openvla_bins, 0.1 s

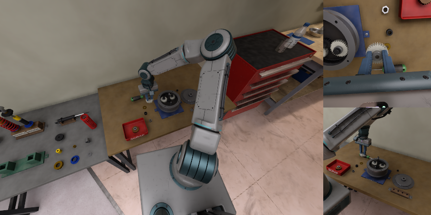R -81 -62 837, -1 57 82, -92 31 -23, 21. Base. Head -12 55. Camera 797, 0 -57 -82

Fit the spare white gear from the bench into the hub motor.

146 129 126 128 128 128 2 128 128 128 128 128
